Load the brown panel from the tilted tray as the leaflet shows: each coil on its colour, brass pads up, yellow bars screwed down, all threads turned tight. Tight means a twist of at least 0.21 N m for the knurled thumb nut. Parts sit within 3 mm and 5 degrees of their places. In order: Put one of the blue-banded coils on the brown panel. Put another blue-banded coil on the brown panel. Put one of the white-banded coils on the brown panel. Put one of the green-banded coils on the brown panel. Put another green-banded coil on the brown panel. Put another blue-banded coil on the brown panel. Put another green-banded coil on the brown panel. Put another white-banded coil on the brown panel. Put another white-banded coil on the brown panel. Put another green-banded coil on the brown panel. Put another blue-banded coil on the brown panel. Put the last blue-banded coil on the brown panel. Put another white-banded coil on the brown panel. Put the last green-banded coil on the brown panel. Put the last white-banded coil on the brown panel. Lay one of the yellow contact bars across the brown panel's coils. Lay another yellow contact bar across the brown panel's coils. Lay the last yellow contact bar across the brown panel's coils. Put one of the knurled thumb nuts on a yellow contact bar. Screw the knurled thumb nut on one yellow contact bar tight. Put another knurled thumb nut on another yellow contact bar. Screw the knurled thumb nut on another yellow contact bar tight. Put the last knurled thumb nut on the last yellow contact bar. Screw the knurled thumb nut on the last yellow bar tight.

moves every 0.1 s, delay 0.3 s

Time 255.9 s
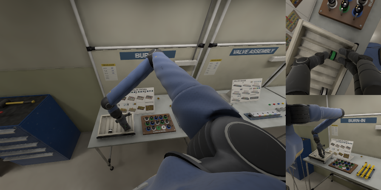C540 R461695377518596523545513412028t500474677i515525678m485525678e520552405

R499506501t500505500i500495500m500495500
Rt500505500i500494500m500495500
R501500498t500502499i500498499m500498499
Rt500505498i500497498m500495498
Rt500508496i500495497m500493497
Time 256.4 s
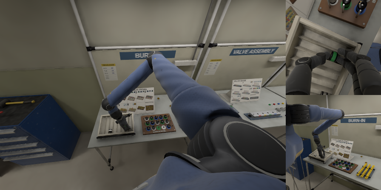C540 R460700378518596523545513412018t500479677i515520678m485520679e520555404

hold
Rt500508497i500496499m500492497
R500497498m500491497
R500489496
R500479495501500500500
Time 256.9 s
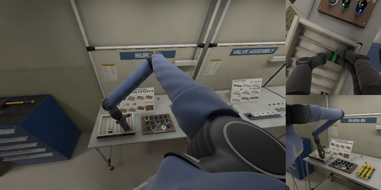C540 R461700378517596523545513412013t500482675i515514675m485520678e520555405

R501467494502500501500
R504458495504501502500e508473500
R510454502505502502500e518468501
R515455512505502503500e526465500
R520464524506502503500e530458499
